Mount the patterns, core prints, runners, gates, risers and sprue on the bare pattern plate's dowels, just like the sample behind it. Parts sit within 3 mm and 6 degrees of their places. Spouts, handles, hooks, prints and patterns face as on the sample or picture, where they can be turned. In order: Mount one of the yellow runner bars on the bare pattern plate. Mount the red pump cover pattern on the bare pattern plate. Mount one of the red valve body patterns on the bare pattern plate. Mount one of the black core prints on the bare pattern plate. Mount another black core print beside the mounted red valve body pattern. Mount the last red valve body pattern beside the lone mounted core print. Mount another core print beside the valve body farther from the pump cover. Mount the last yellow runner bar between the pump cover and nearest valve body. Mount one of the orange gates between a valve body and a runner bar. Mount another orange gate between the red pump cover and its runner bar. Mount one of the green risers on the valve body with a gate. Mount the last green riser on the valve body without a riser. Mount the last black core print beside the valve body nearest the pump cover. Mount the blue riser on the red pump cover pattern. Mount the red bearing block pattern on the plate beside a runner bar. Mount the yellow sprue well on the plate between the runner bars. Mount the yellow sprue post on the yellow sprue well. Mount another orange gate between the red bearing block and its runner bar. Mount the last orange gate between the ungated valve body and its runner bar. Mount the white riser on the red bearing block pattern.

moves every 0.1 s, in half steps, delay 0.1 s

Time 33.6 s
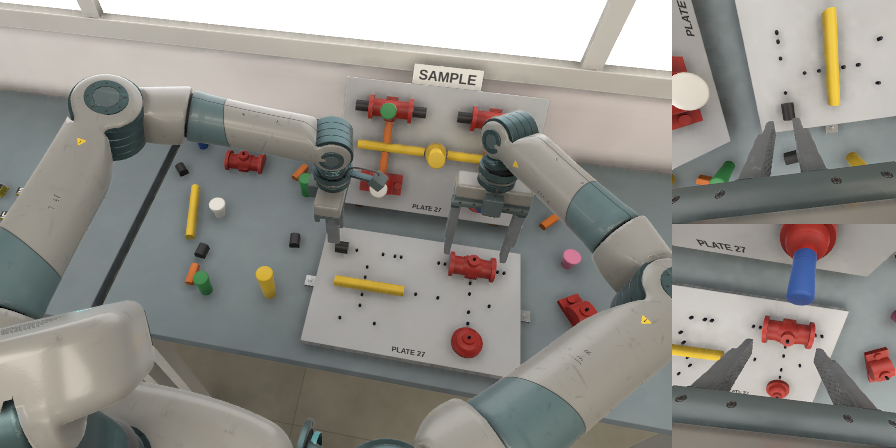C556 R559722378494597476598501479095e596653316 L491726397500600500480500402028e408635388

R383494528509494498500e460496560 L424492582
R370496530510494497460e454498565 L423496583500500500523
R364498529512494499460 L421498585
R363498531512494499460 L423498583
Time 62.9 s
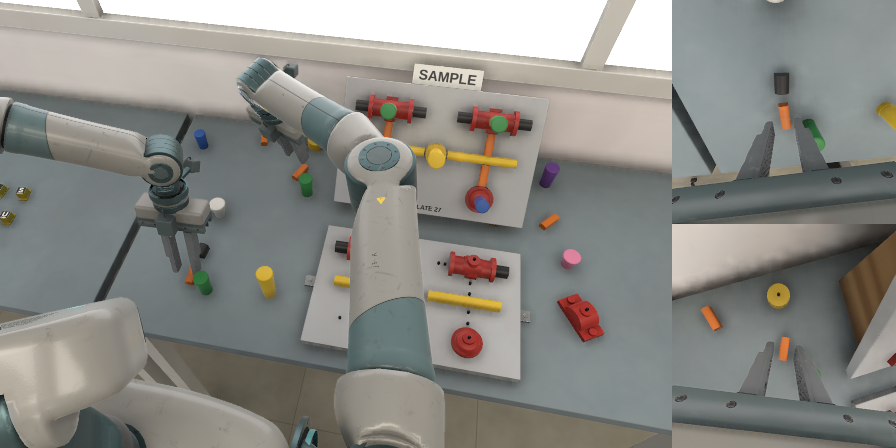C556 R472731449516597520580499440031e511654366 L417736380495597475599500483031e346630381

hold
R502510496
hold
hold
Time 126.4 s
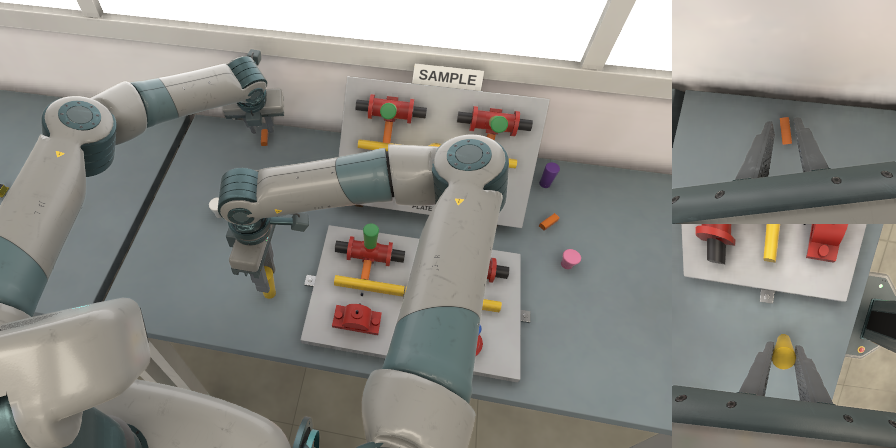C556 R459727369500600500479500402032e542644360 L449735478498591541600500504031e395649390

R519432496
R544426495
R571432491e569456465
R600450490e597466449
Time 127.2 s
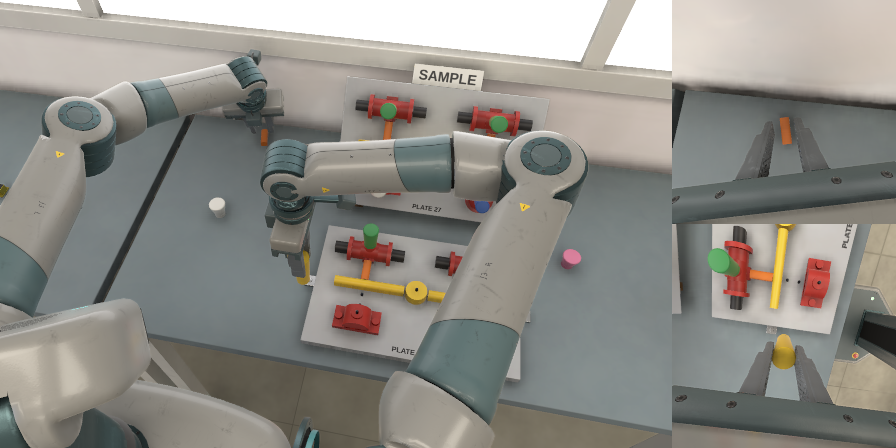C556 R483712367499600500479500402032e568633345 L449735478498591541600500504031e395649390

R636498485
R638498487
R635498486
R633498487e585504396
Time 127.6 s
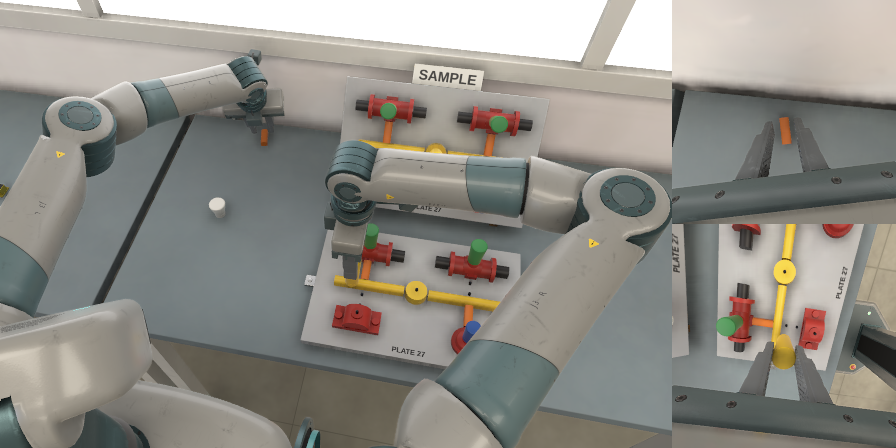C556 R507712366499600500479500402032e586636329 L449735478498591541600500504031e395649390

R626498488
R607502489
R583510490
R551518494
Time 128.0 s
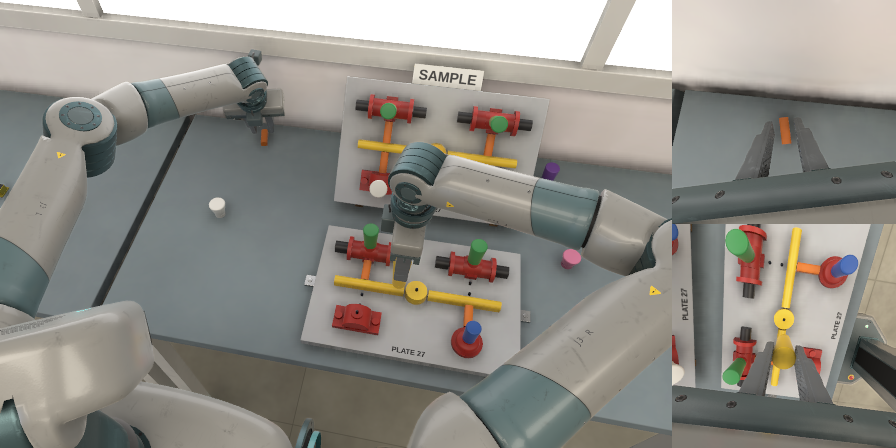C556 R528712364499600500479500402032e597637313 L449735478498591541600501504031e395649390

R526522498
R509516498
hold
hold
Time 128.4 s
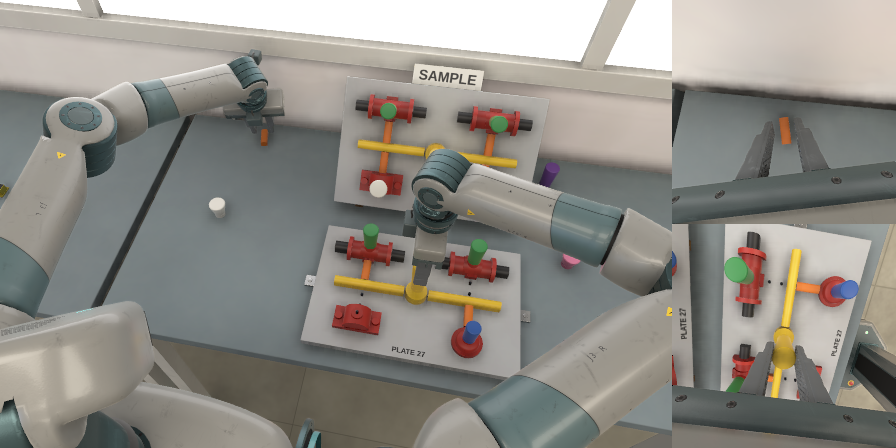C556 R533716364500600500479500402032e599639311 L449735478498591541600501504031e395649390

hold
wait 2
R494498499
hold
hold
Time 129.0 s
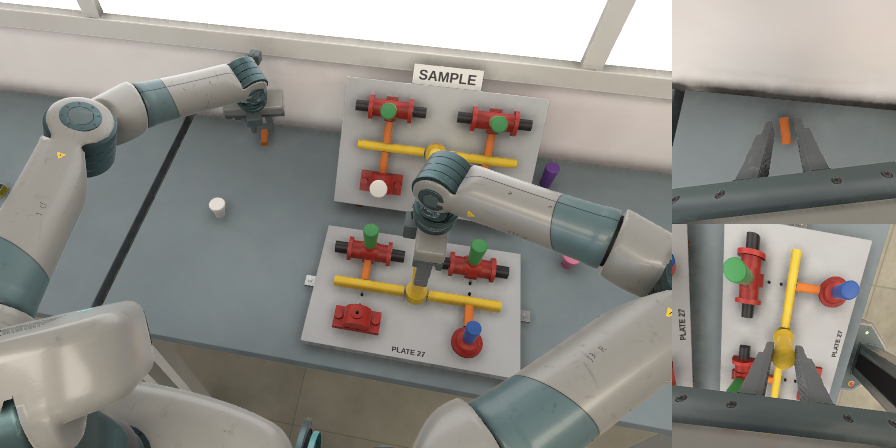C556 R533716364500600500479500402032e599639311 L449735478498591541600501504031e395649390

hold
hold
R497498500 L499504498
R497502500 L497510500500502497500
R497506500 L497518500
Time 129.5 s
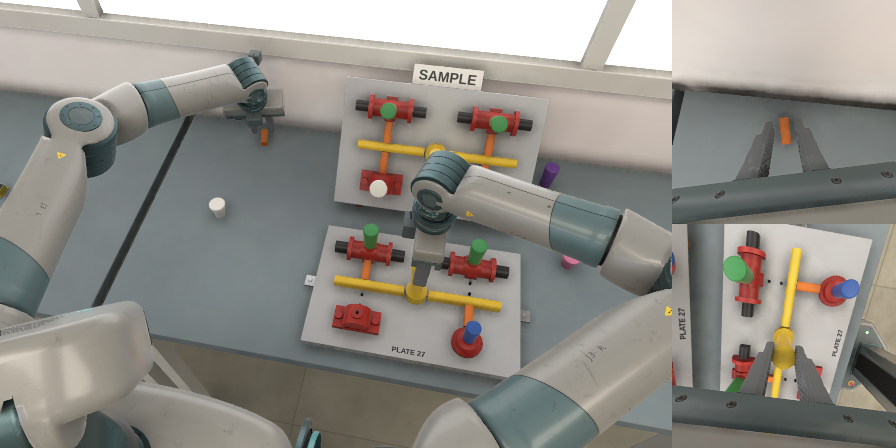C556 R532716364500600500479500402032e599639311 L449736478498591541600500504031e395650390

R497512500 L496520498
R496516498 L498520497500502500500
R496518498 L498518497
R496518498 L499516498
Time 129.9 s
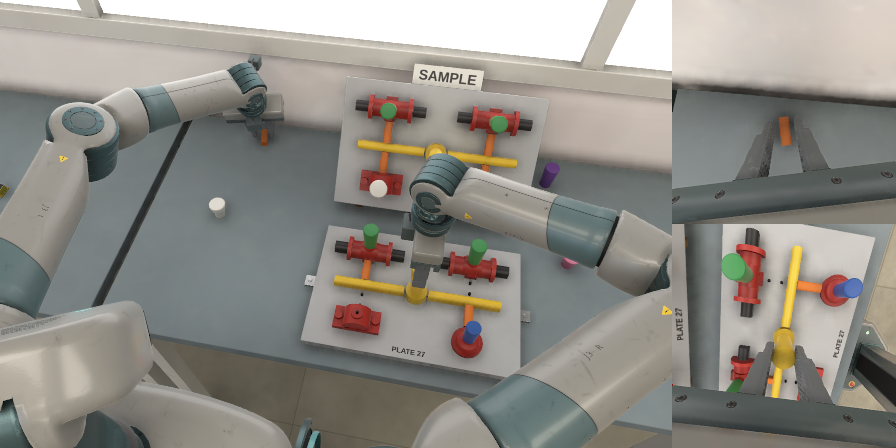C556 R532718364500600500479500402032e598640312 L449739478499591541600500503031e395652390

R499518498 L499514498
R499516498
hold
hold
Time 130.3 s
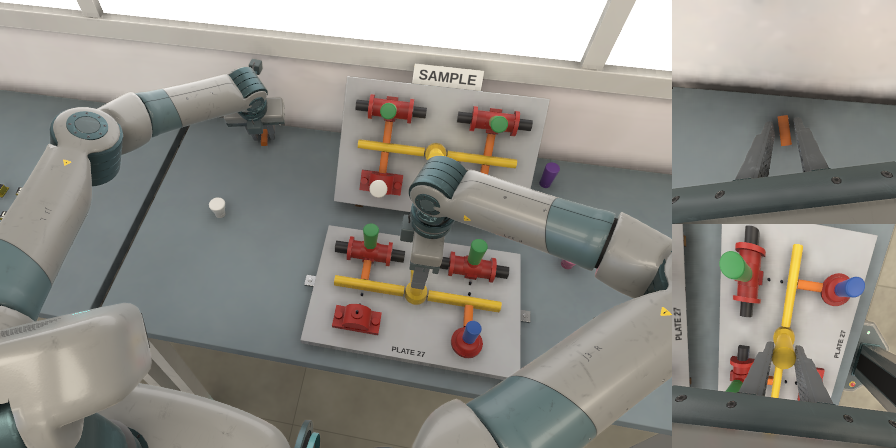C556 R532719364500600500479500402032e598641312 L449741478499591541600500503031e396654390

L499498498500500500469
hold
hold
hold
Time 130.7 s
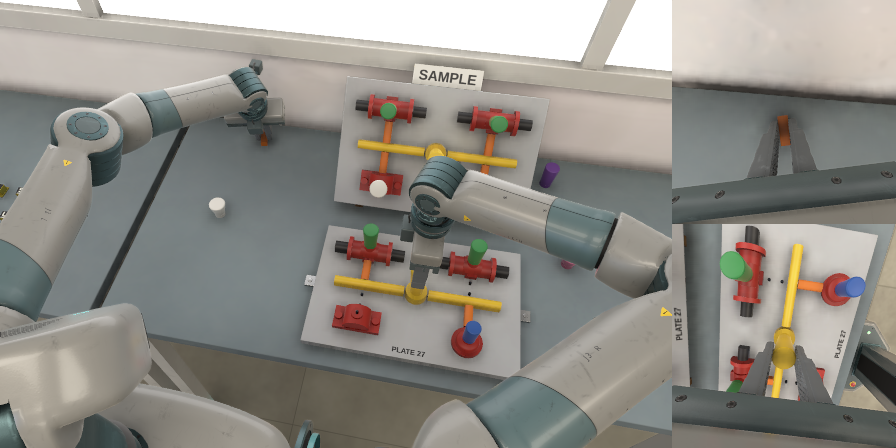C556 R532719364500600500479500402032e598641312 L449741478499591541600500503016e396654390

hold
R500508497 L499500498
R500504497
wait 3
R498504497500500500510
R498504497500500500508
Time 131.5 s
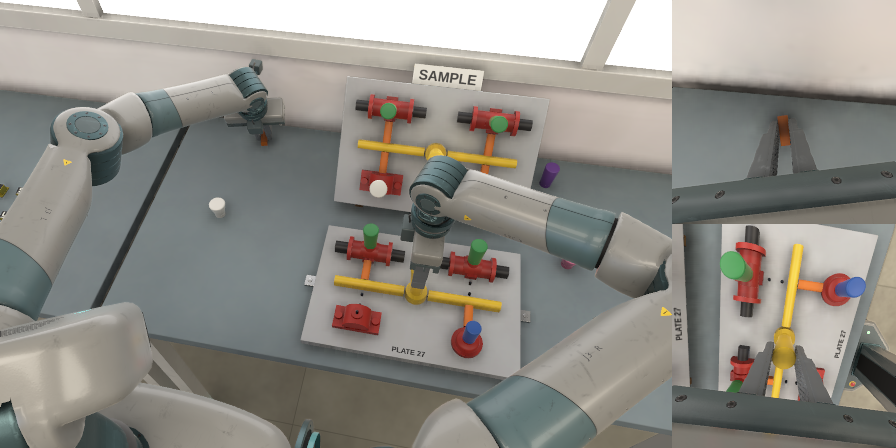C556 R532719364500600500479500402032e598641312 L449741478499591541600500503016e395654390

hold
R499498498
R499490498 L498492497
R497476500 L498480494
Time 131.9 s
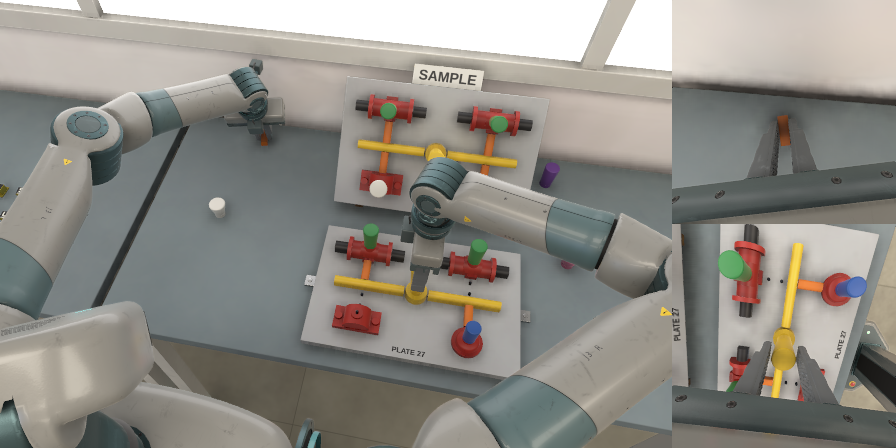C556 R532720364499600500479500402040e599641312 L449741478499591541600500503016e395654390

R497460500 L506458481e493468500
R496444498 L516434461500502500500
R501440502502498499500 L528420434500504500500
R512450506500496497500e497472500 L537418410499504498500
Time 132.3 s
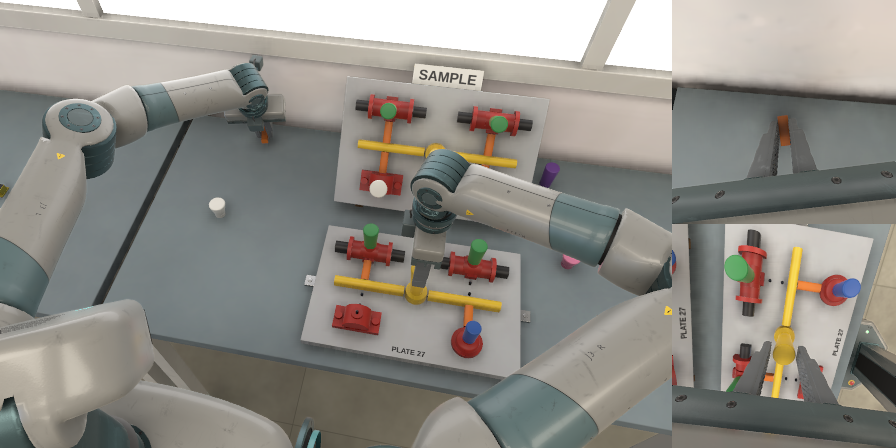C556 R532713364499600500479500402040e599637311 L451734475499591541600500502016e391645390

R530466517500490493500 L547428392499506498500
R556484531498484487500 L551442384497506500500e489438496
R580492543497476482500 L557462377498508501500
R597498552497472480500 L559478373498508501500
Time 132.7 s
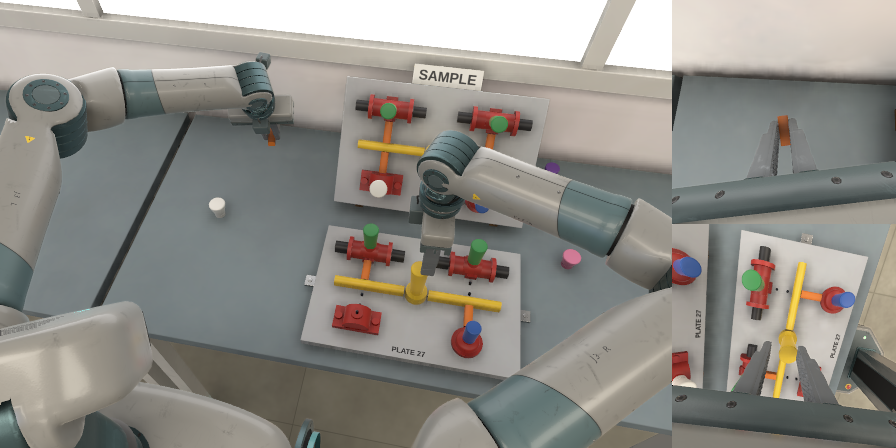C556 R538708368504600500486500401040e598634311 L459722458501591541600499499016e388633390

R608498557498468477500 L561492369
R612498559501468474500 L560496367499506498500e529478496
R613498560502466473491 L560498367499508498500
R614498562504466475500 L559498368500508500500
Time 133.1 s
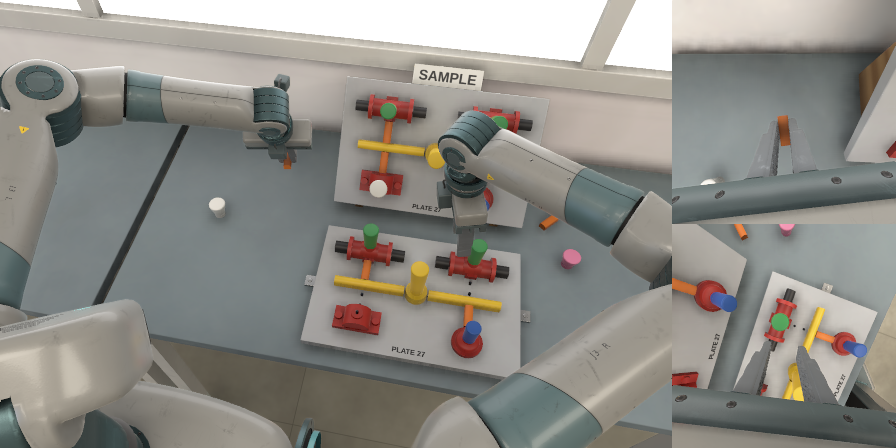C556 R557708378516599500504500400040e598634311 L470721436503591541600499495016e391629389

R614496562505466474500e498494501 L559500368498508501500
R615496563505466474500e500498500 L560500370498508501500
R614496562508466474500e502498496 L560498370497508500500
R614498562509466476500 L560498370499508498500
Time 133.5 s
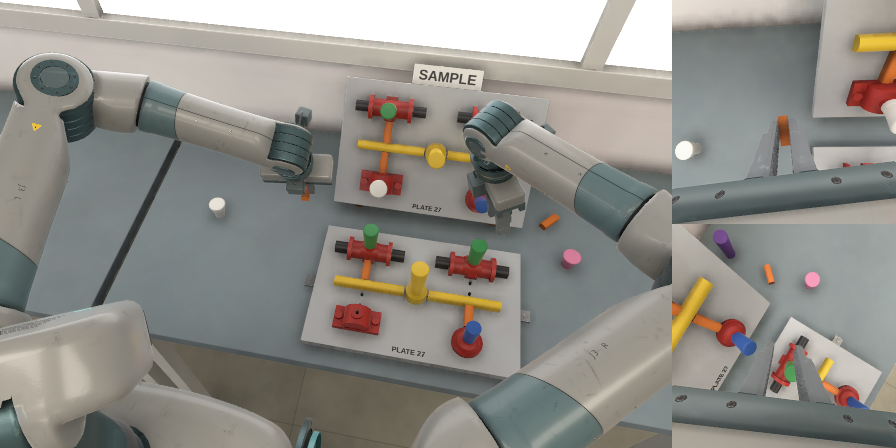C556 R576708389529595507524500403031e599634310 L481721414504591541600500490016e400627388

R614504562509468476500 L559498368499508498500e576494485
R614516562511468474500 L559498368500508500500
R609536558512468476500 L560498370500508500500
R602554556512468479500 L560500370498508501500
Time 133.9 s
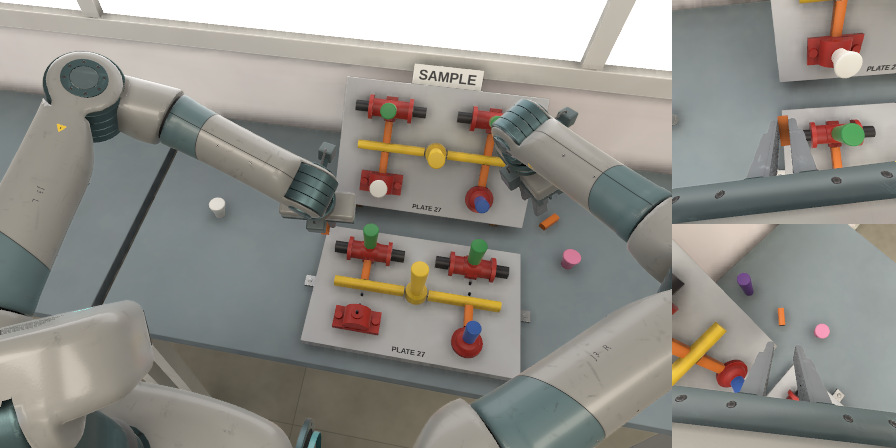C556 R595710399539590518541500409031e600636309 L492721392507591541599499485016e414625385

R588570547510474483500 L559504373e593504470
R566578538509480486500 L556508378500506500500
R544582525507486490500 L546522398500506500500
R520580513 L534542422
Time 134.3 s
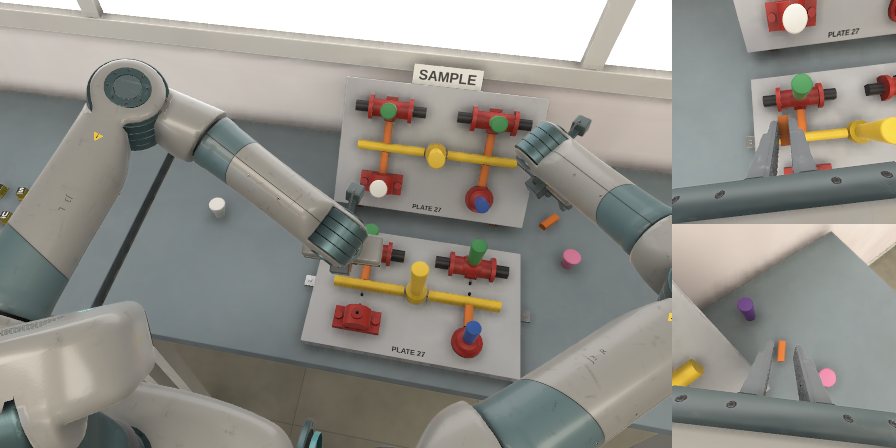C556 R610722407544585528554500416031e600643308 L502722371508591541598500482016e430626380

R506568505 L520554450499504498500
R498552501 L508552474
R497532500 L502540489
R496516498
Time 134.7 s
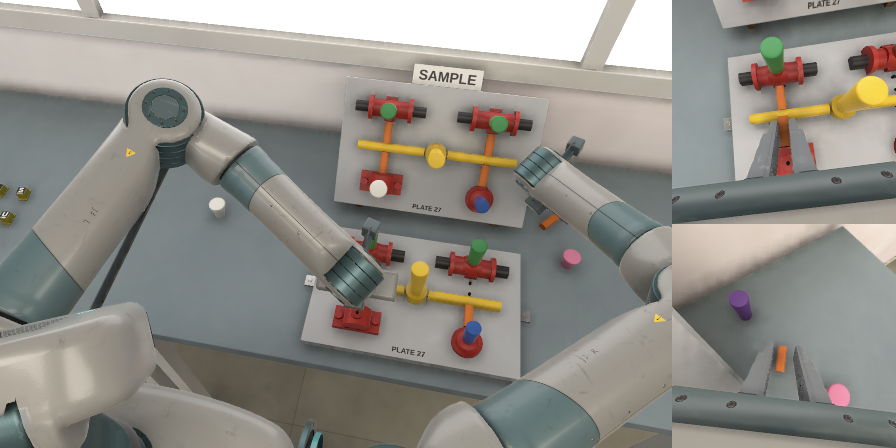C556 R612733409545584530556500417031e600648310 L506730363509591540598500480016e435633378

hold
hold
hold
hold
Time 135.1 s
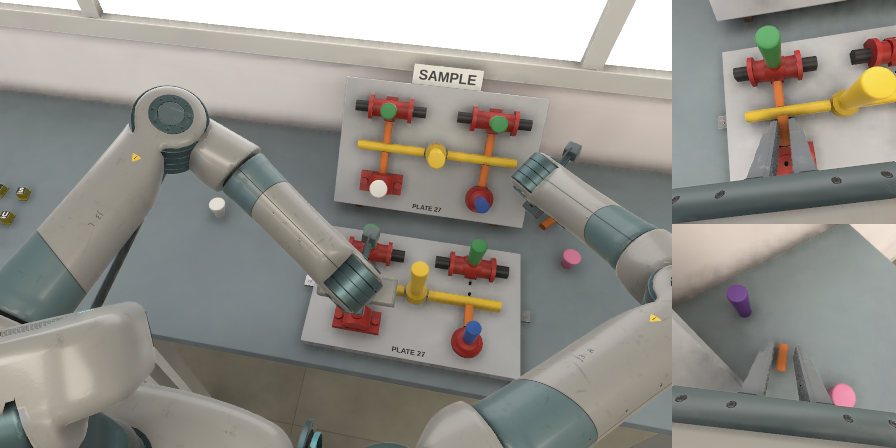C556 R612735409545584530556500417031e600648310 L506732363509591540598499480016e436634378

hold
L496498501
hold
L496498501
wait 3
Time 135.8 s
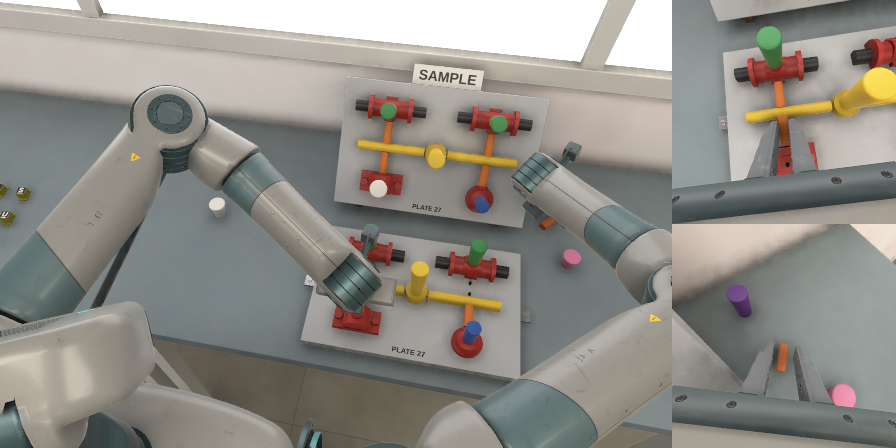C556 R612735409545584530556500417031e600648310 L506732363509591540598499480016e435634378

R499500498 L496500498
R500504500 L496502498
R500510500 L495508496
R500512500 L496514498
R499514498 L498516497e506506498
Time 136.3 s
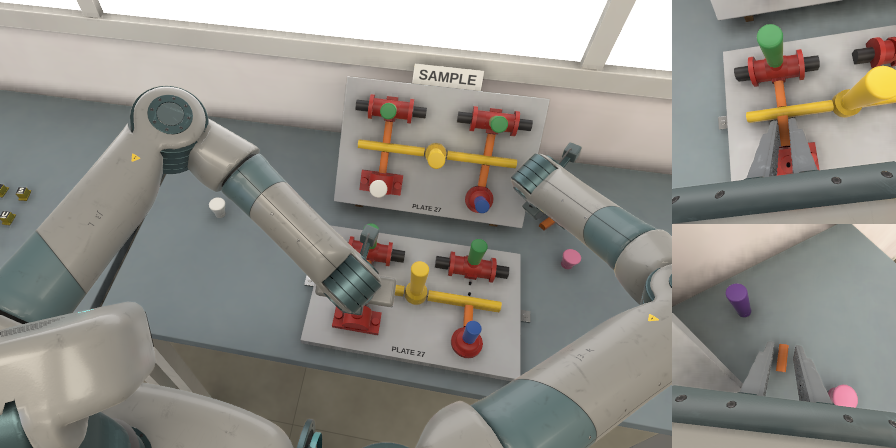C556 R612737409545584530556500417031e599649310 L505734363509591540598499480016e435635378

R499516498 L499516498e506506498
R497516500 L497516500e506512498
R497514500 L497518500
R497510500502498499500 L496522501
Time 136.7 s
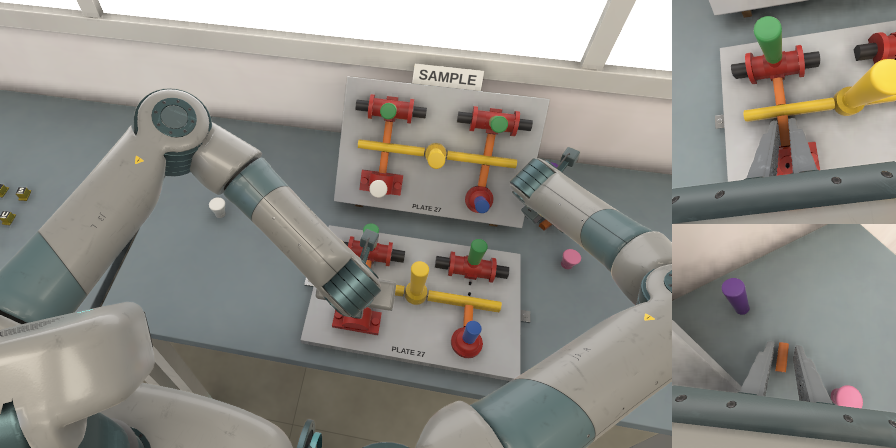C556 R612739409545584530556500417031e599651311 L505736363509591540598499480016e436636378

R497506500 L498520501
R499502498 L498516501500500503500
hold
hold
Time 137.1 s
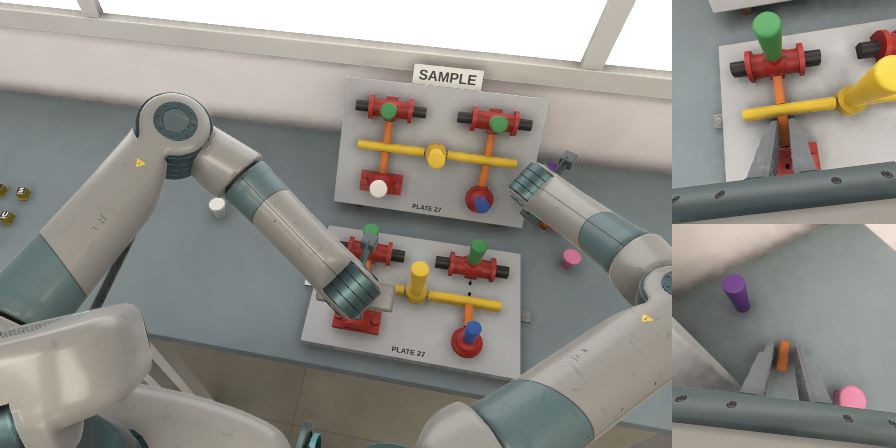C556 R612740409545583531557500418031e599651311 L505737363508591541598500480016e437637378

R498500501500500500469
hold
hold
hold
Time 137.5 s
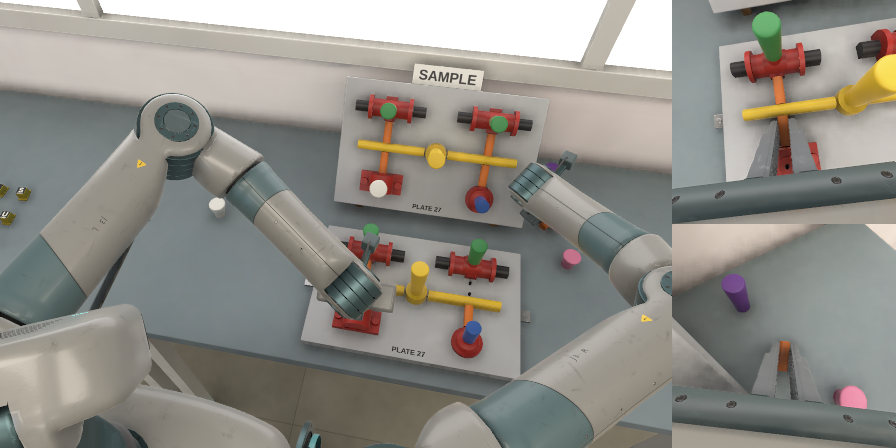C556 R612741409545583531557500418015e599651311 L505737363508591541598500480016e437637378

hold
L497510500
R499500498 L497506500
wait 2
L498504501497500500510
L498504501497500500507
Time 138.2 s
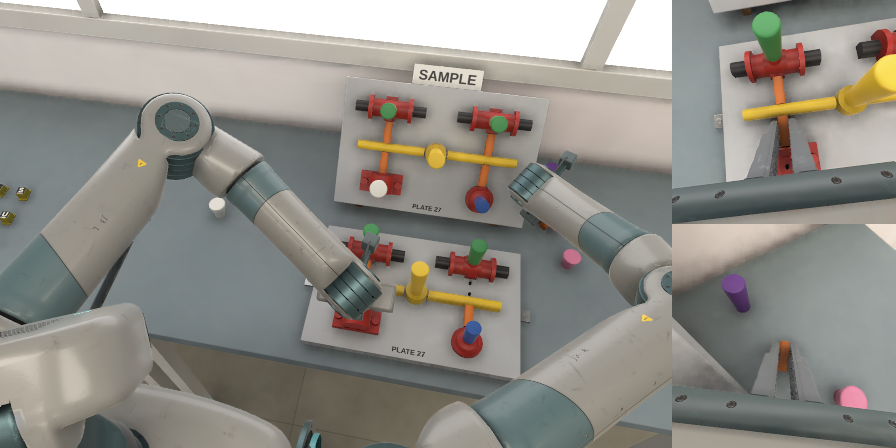C556 R612741409545583531557500418015e599651311 L505737363508591541598500480016e437637378

hold
L496502501500500500500
R499498498 L497500500
R499488498 L497488500
R498474497 L496472501
